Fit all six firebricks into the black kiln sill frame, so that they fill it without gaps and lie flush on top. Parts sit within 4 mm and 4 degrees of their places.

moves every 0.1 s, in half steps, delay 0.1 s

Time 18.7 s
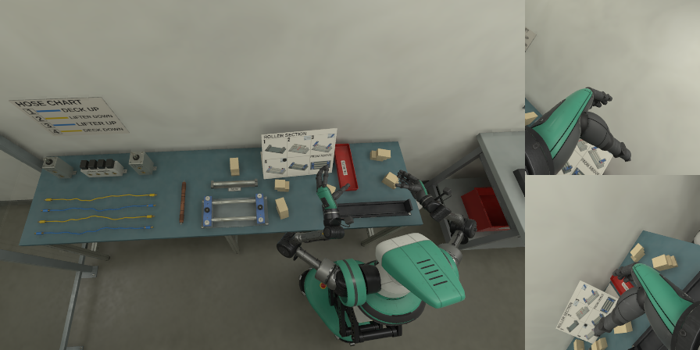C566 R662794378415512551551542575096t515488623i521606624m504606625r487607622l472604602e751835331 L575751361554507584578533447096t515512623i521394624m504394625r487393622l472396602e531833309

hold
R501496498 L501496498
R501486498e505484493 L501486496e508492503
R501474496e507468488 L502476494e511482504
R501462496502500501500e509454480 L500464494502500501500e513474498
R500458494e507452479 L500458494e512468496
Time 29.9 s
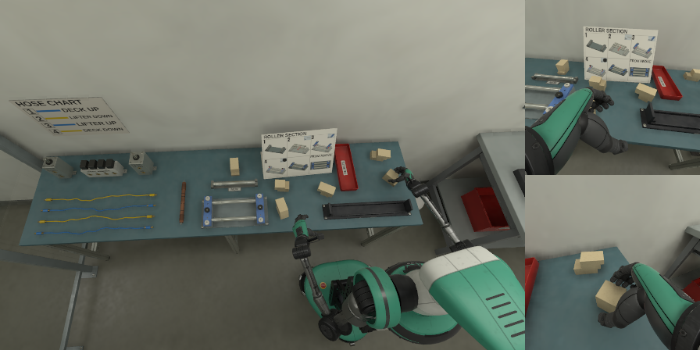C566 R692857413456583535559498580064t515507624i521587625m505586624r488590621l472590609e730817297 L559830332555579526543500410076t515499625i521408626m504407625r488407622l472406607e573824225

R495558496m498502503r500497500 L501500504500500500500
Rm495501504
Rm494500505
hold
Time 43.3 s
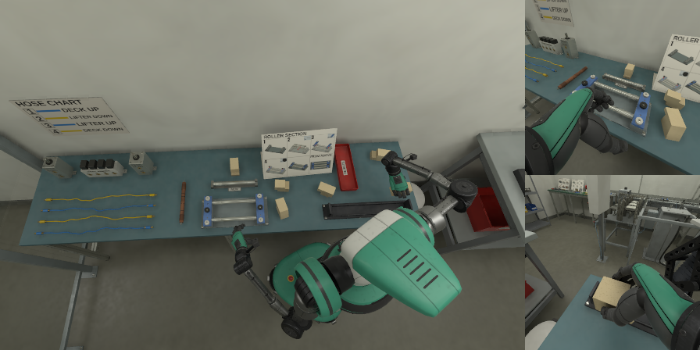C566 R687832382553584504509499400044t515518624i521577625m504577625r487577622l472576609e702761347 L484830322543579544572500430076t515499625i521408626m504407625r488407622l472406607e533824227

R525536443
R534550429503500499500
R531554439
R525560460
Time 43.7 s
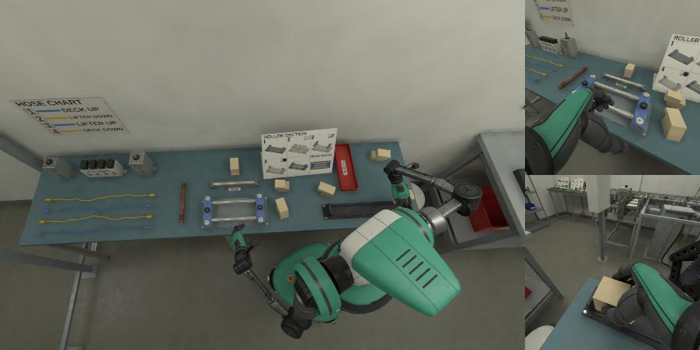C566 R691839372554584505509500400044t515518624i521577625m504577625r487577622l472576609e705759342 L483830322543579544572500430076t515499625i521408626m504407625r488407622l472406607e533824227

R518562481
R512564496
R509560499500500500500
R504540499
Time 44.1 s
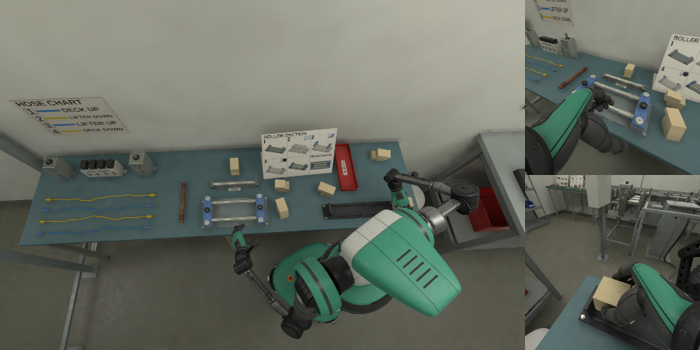C566 R695853368554584505509500400044t515518624i521577625m504577625r487577622l472576609e704760343 L483830322543579544572500430076t515499625i521408626m504407625r488407622l472406607e533824227

R503518499
hold
hold
hold
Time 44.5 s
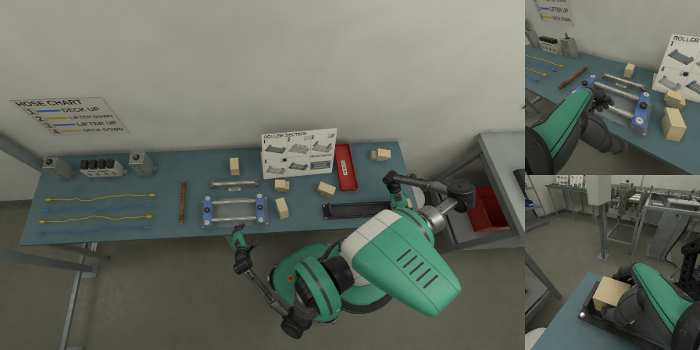C566 R696857368554584505509500400044t515518624i521577625m504577625r487577622l472576609e703762346 L483830322543579544572500430076t515499625i521408626m504407625r488407622l472406607e533824227

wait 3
R499502502
R501506504
R502508505500502500500
R502508505
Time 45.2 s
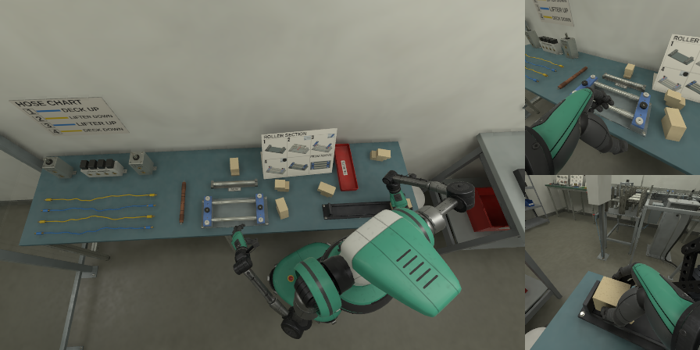C566 R696857368554584505509500400044t515518624i521577625m504577625r487577622l472576609e703762346 L483830322543579544572500430076t515499625i521408626m504407625r488407622l472406607e533824227

R502508505502502501500
R503508503
R501510503
R502510501
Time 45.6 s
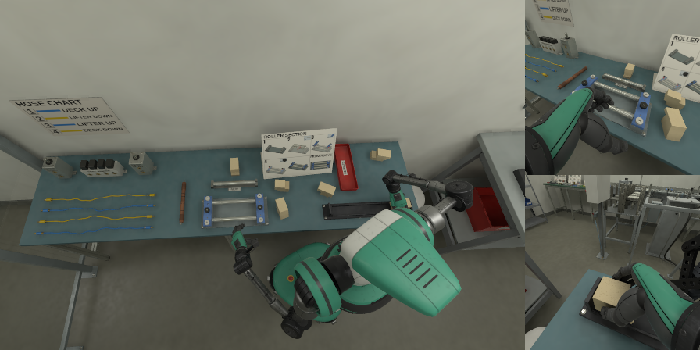C566 R696859369554584505508501400044t515518624i521577625m504577625r487577622l472576609e702763347 L483830322543579544572500430076t515499625i521408626m504407625r488407622l472406607e533824227

R500510500
R502510501
R502510501
R504508499
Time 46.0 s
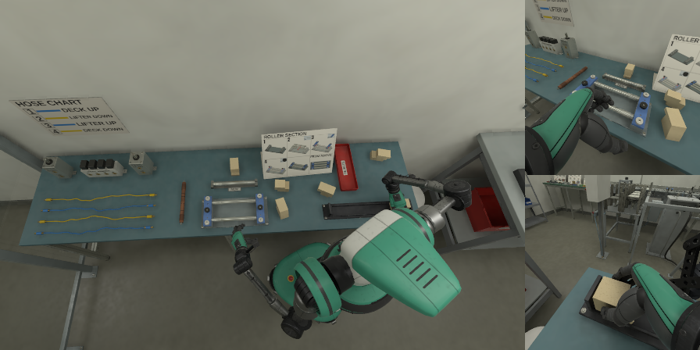C566 R697862369554584505508501400044t515518624i521577625m504577625r487577622l472576609e701764348 L483830322543579544572500430076t515499625i521408626m504407625r488407622l472406607e533824227

R506506500
R510506502
R509508503
R508510503
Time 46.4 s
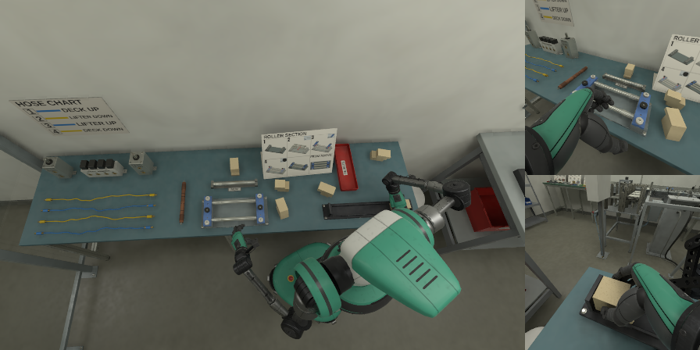C566 R698863369554584505508501400044t515518624i521577625m504577625r487577622l472576609e701764349 L483830322543579544572500430076t515499625i521408626m504407625r488407622l472406607e533824227

hold
hold
hold
Rt500516497i500492499m500495499r500497500l500499500
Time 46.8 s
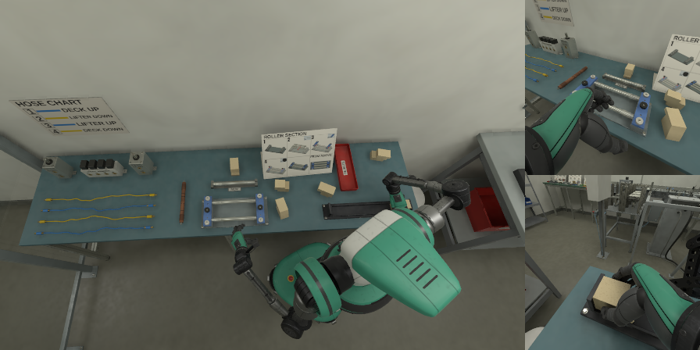C566 R699864369554584505508501400045t515518624i521578625m504578625r487577622l472576609e701765349 L483830322543579544572500430076t515499625i521408626m504407625r488407622l472406607e533824227

Rt500501500i500500501m500499500r500499500l500501500
R499500502t500499500i500501500m500501500r500501500
Rt500499500i500501500m500501500r500502500l500502500
Rt500499500i500502500m500502500r500502500l500502500
Rt500498500i500502500m500503500r500503500l500503500
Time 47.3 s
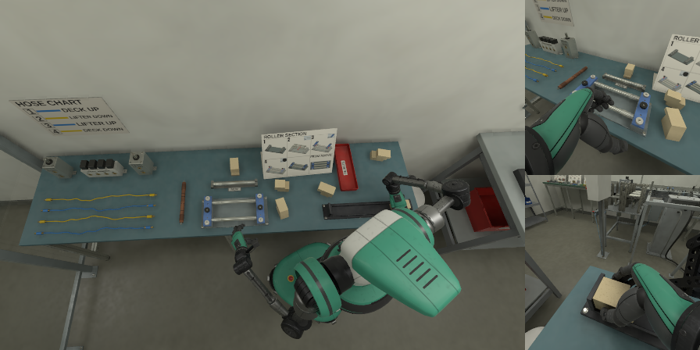C566 R699865369554584505508501400049t515516624i521580625m504580625r487579622l472578609e701765349 L483830322543579544572500430076t515499625i521408626m504407625r488407622l472406607e533824227

Rt500494500i500505500m500505500r500504500l500505500
Rt500495500l500505500
Rt500497500i500502500m500501500l500504500
Ri500499500m500498500
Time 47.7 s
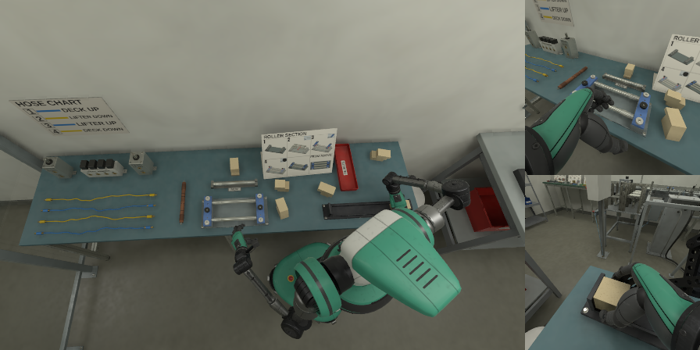C566 R699865369554584505508501400059t515511624i521585626m504584625r487583622l472584609e701765349 L483830322543579544572500430076t515499625i521408626m504407625r488407622l472406607e533824227

Ri500498500r501500499
Ri500498500
Rt500501500
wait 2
R501472498t500494500i500506500m500506500r500505500l500505500
R501442498t500490500i500510500m500510500r500510500l500508498
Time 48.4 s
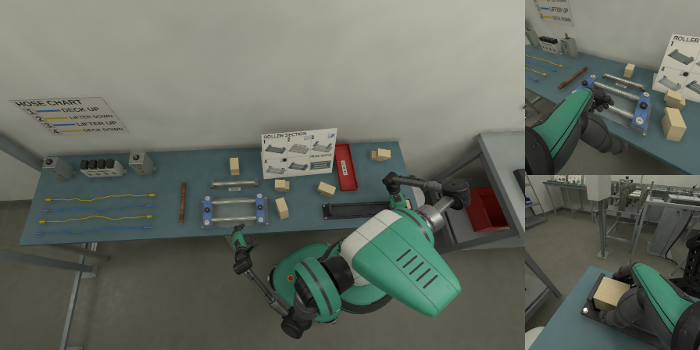C566 R699863369554584505508501400058t515510624i521584626m504584625r488584621l472587609e701764348 L483830322543579544572500430076t515499625i521408626m504407625r488407622l472406607e533824227

R501412504499506502500
R498404510501512504500l500503499
R494430521504524508500
R494468530505532510500
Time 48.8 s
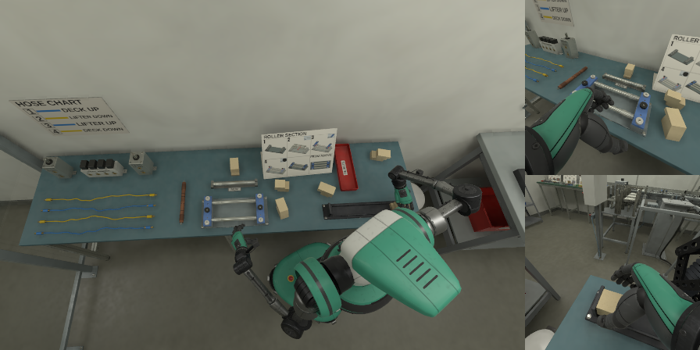C566 R698847370552585503503502400075t515502624i521592626m504592625r488593621l473592608e705759342 L483830322543579544572500430076t515499625i521408626m504407625r488407622l472406607e533824227

R493492536504538512500
R493496538506540513500
R491498537506540513500
R492498533506538513500
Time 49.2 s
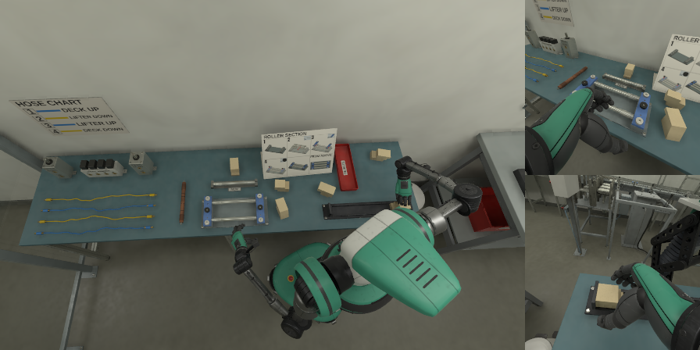C566 R697845377544590493476505403076t515501624i521592626m504592625r488593621l472594608e705759342 L483830323543579544572500430076t515499625i521408626m504407625r488407622l472406607e533824227

R492498533508538513500
R492496533508538513500
R492496533508538513500
R492498533506538513500
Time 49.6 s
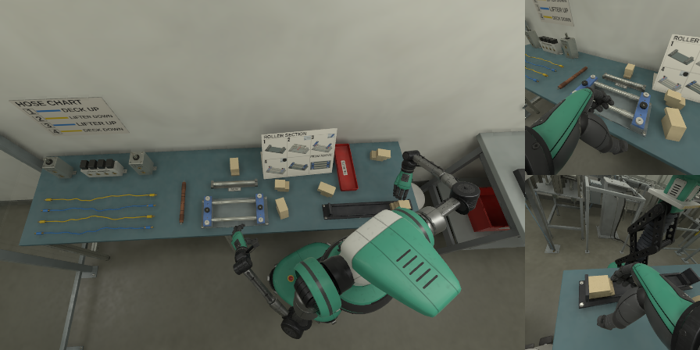C566 R694845383533594487450505413076t515501624i521592626m504592625r488593621l472594608e704760344 L483830322543579544572500430076t515499625i521408626m504407625r488407622l472406607e533824227

R494498534506538513500
R492498533508538513500
R493498531508538513500
R493498531509538512500
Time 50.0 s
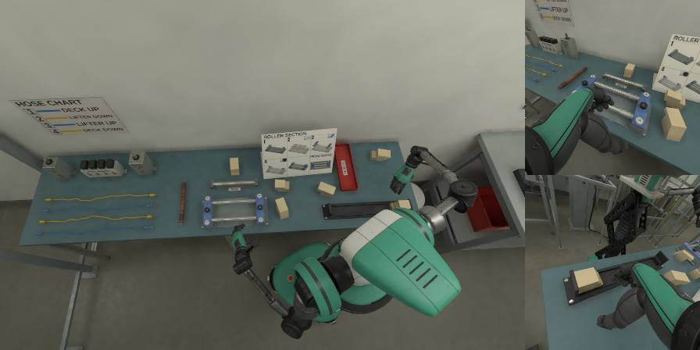C566 R692845390520597484428503430076t515501624i521592626m504592625r488593621l472594608e703761346 L483830322543579544572500430076t515499625i521408626m504407625r488407622l472406607e533824227

R493500531512538509500
R493500531514538503500
R491498531515538501500
R491498531515540499500
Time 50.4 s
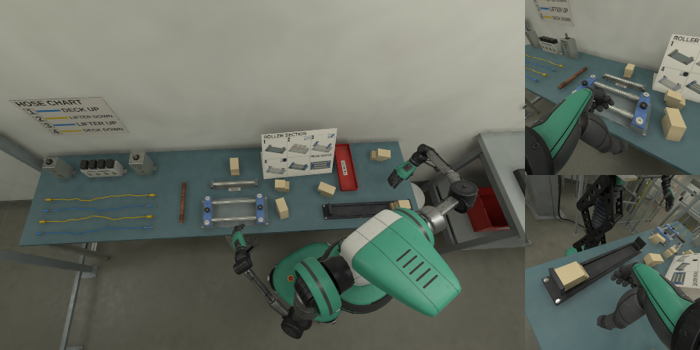C566 R690845397511599487412504452076t515501624i521592626m504592625r488593621l472594608e703760346 L483830322543579544572500430076t515499625i521408626m504407625r488407622l472406607e533824227

R489498530517540500500
R489498530517538500500e513496475 Le499500502
R491498531517538500500e514498473
R489498530517538500500
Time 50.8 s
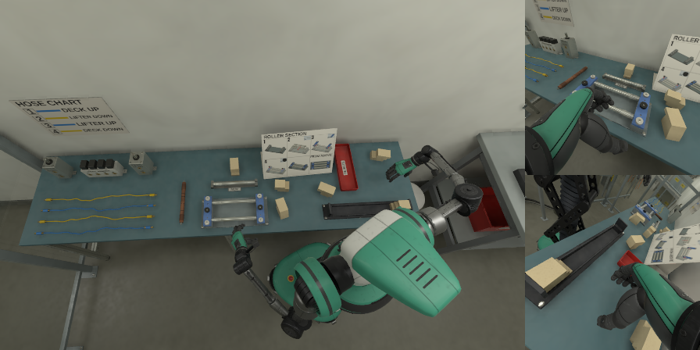C566 R688845404509599495403508479076t515501624i521592626m504592625r488593621l472594608e705759342 L483830322543579544572500430076t515499625i521408626m504407625r488407622l472406607e533824227

R490500528515538499500
R489498530515538499500
R489498530517538500500
R489498530517538500500
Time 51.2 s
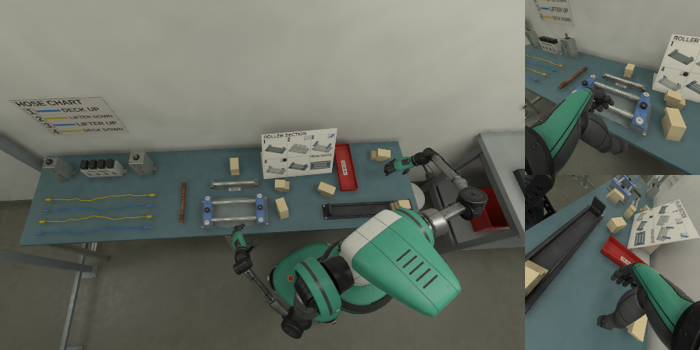C566 R686844410509599503401509507076t515501624i521592626m504592625r488593621l472594608e707758338 L483830322543579544572500430076t515499625i521408626m504407625r488407622l472406607e533825227

R489500530517538500500
R489500530515538499500
R489500530515538499500
R489498530517538500500
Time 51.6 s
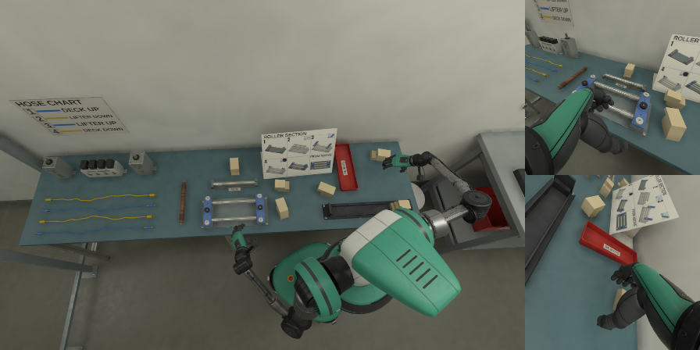C566 R684844417512599511406507534076t515501624i521592626m504592625r488593621l472594608e709756334 L483830322543579544572500430076t515499625i521408626m504407625r488407622l472406607e533825227

R488498532517538500500
R488500532516538497500
R489500530514538497500
R489500530513538494500
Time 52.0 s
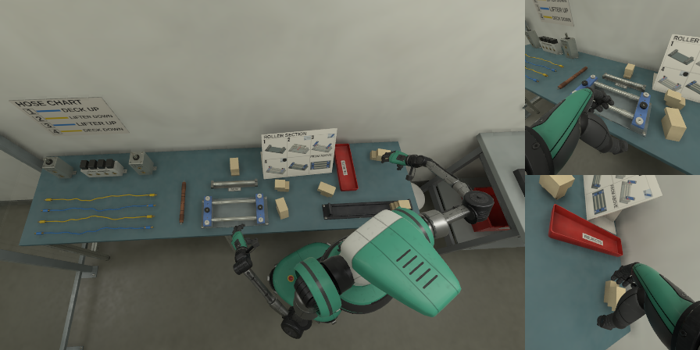C566 R682844423517597518419503559076t515501624i521592626m504592625r488593621l472594608e709755333 L483830322543579544572500430076t515499625i521408626m504407625r488407622l472406607e533825227

R487500529511536493500
R486500527508532490500
R485498529506532489500
R488498532505536487500
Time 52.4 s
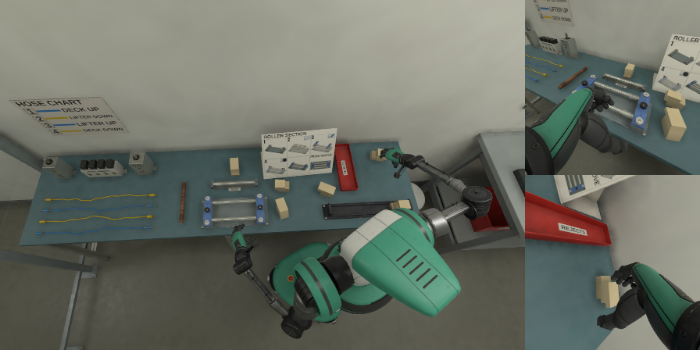C566 R680844429527595519435503576076t515501624i521592626m504592625r488593621l472594608e707752336 L483830322543579544572500430076t515499625i521408626m504407625r488407622l472406607e533825227

R487498536505538485500
R487498536508540484500
R486496538508540484500
R487496536507540486500
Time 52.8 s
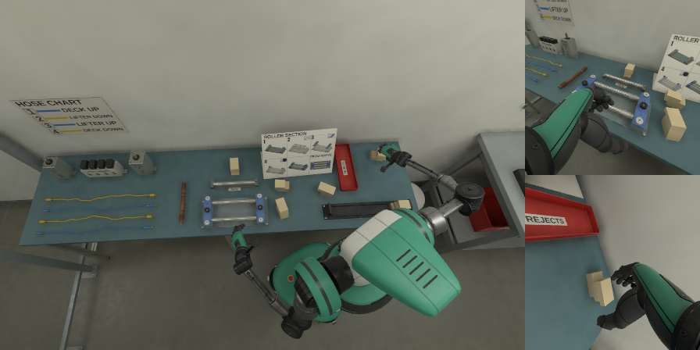C566 R678844436539591513458505590076t515501624i521592626m504592625r488593621l472594608e705757342 L483830322543579544572500430076t515499625i521408626m504407625r488407622l472406607e533825227

R489496536505540485500
R488500534505540485500
R487500536505540485500
R487498536505540485500
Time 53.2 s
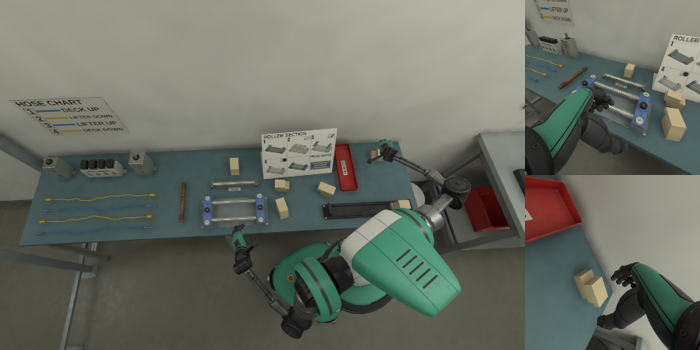C566 R676844443550586504485504599076t515501624i521592626m504592625r488593621l472594608e699764351 L483830322543579544572500430076t515499625i521408626m504407625r488407622l472406607e533825227

R487498536504540482500e444532554
R488498534504538482500e437530556
R490498528505530487500
R495500515503516492500
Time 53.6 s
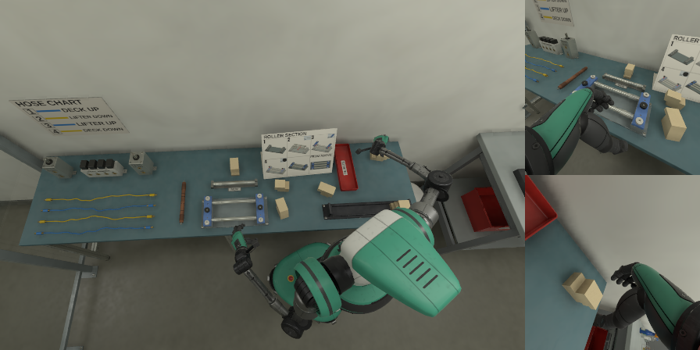C566 R674843449558581492512501599076t515501624i521592626m504592625r488593621l472594608e688770362 L483830322543579544572500430076t515499625i521408626m504407625r488407622l472406607e533824227

hold
hold
hold
hold
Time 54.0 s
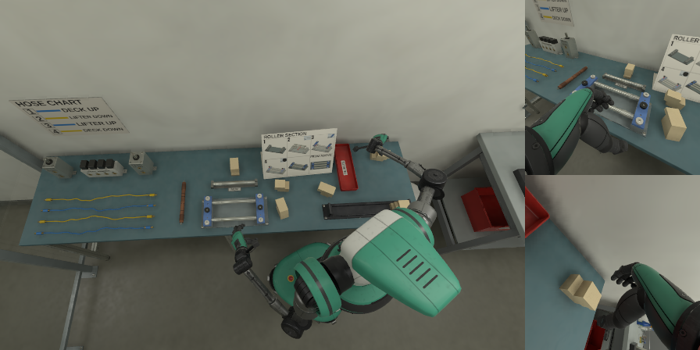C566 R673843450559580491516500599076t515501624i521592626m504592625r488593621l472594608e685772365 L483830322543579544572500430076t515499625i521408626m504407625r488407622l472406607e534824227

hold
R521528507
R540558514t500503500i500498500m500497500r500496500l500497501
R546574514500498500500t500505500i500496500m500495500r500495500l500496501
R534574512i500496500l500497501
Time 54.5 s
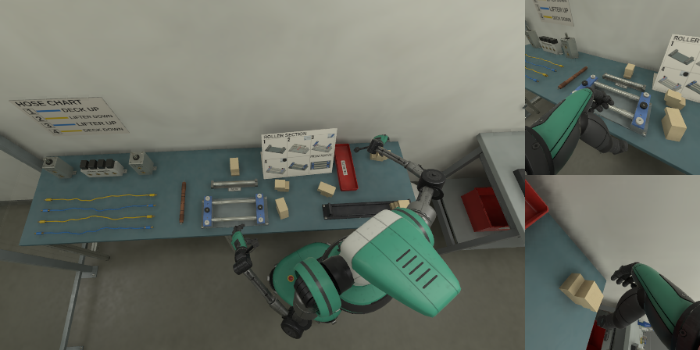C566 R677849452559580490516500599075t515502624i521592626m504592625r488592621l472593608e684774366 L483830322543579544572500430076t515499625i521408626m504407625r488407622l472406607e534824227

R519570507503498499500t500505500i500498500m500499500
R506564502t500513500i500494500m500497500
R501552498t500499500i500499500m500499500
R501538498t500496500
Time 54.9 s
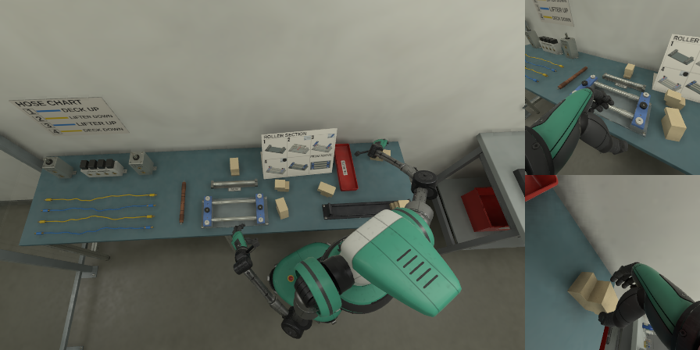C566 R682863454560580491515499599062t515510624i521587626m504587625r488588621l472590609e679780367 L483830322543579544572500430076t515499625i521408626m504407625r488407622l472406607e534824227

R500520500m500501500
hold
hold
hold
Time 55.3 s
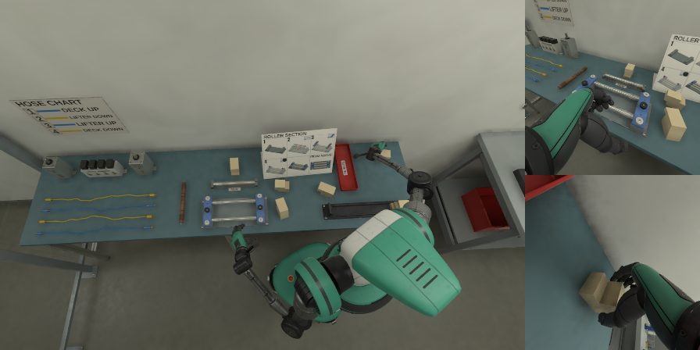C566 R682868454560580492515499599066t515506624i521587626m504587625r488588621l472590609e676783367 L483830322543579544572500430076t515499625i521408626m504407625r488407622l472406607e534824227

Rt500506500i500495500m500494500r500494500l500494500
Rt500511500i500489500m500489500r500488500l500488500
Rt500512500i500489500m500488500r500488500l500488500
R500500500t500502500i500499500m500499500r500494500l500496500
Rt501509499i500498499m500500499l500499500
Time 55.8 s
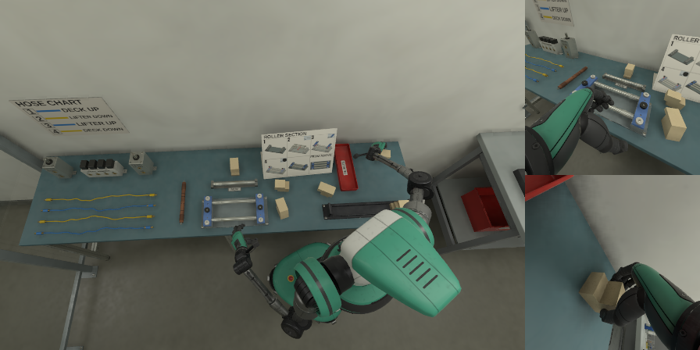C566 R682868453560580492515499599048t515515625i521578626m504577626r488578621l472579609e677783367 L483830322543579544572500430076t515499625i521408626m504407625r488407622l472406607e534824227

Rt501522496i500492499m500497499r500498500
Rt502530493i500486498m500493498r500496500
Rt502527493
Rt502530492i500481497m501488498r500495499l500496500
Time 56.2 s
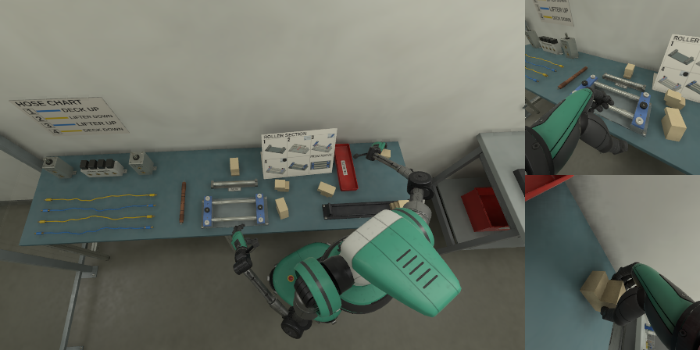C566 R682868453560580492515499599044t516519624i521578625m504578625r488577622l473577609e677783367 L483830322543579544572500430076t515499625i521408626m504407625r488407622l472406607e534824227

Rr500494499
hold
Ri499482496
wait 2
Rt501529492i500484497m500490498l500499500
R500486500
R500464500t501528493m500491498
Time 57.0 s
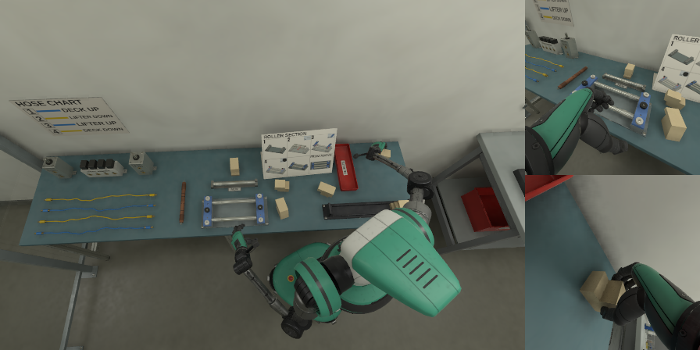C566 R682868454560580492515499599044t516518624i521577625m504577626r488576622l473574609e677783367 L483830322543579544572500430076t515499625i521408626m504407625r488407622l472406607e534824227

R502432501t500527493i500485497
R501408498e538452490
R510400497499496502500t500526494m500492498
R527408491499488502500
